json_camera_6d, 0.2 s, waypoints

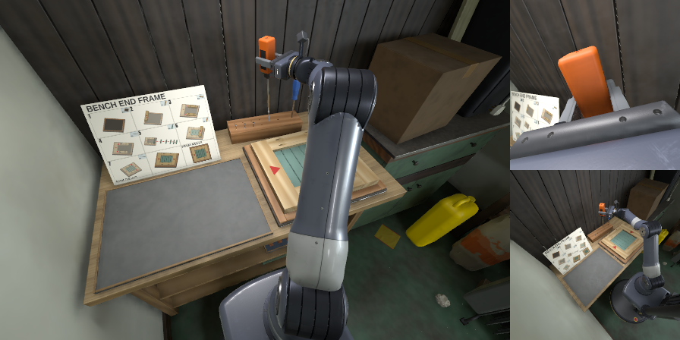R 32 -392 768, -72 -48 50, 68 -58 44, 42. Base. Head -20 49. Camera 680, 0 -66 -75
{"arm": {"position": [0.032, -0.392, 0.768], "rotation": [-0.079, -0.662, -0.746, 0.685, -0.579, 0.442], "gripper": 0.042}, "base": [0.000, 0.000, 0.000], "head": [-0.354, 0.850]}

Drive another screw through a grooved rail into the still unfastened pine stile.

{"arm": {"position": [0.046, -0.360, 0.728], "rotation": [-0.210, -0.649, -0.731, 0.619, -0.667, 0.414], "gripper": 0.032}, "base": [0.000, 0.000, 0.000], "head": [-0.352, 0.848]}
